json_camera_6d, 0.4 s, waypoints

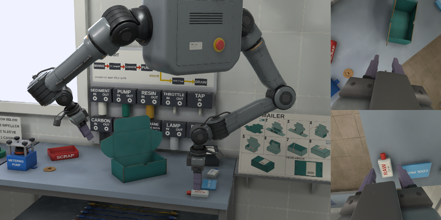R 131 299 1721, -1 97 23, 14 -22 97, 62. L -338 110 1846, 40 81 44, 51 20 -84, 40. Base. Camera 731, 1 -97 -23
{"right": {"position": [0.131, 0.299, 1.721], "rotation": [-0.990, -0.043, 0.132, 0.139, -0.222, 0.965], "gripper": 0.062}, "left": {"position": [-0.338, 0.110, 1.846], "rotation": [0.765, -0.553, 0.330, 0.508, 0.203, -0.837], "gripper": 0.040}, "base": [0.000, 0.000, 0.000]}

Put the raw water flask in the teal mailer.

{"right": {"position": [0.131, 0.332, 1.729], "rotation": [-0.990, -0.044, 0.132, 0.138, -0.222, 0.965], "gripper": 0.062}, "left": {"position": [-0.338, 0.110, 1.846], "rotation": [0.765, -0.553, 0.330, 0.508, 0.203, -0.837], "gripper": 0.040}, "base": [0.000, 0.000, 0.000]}
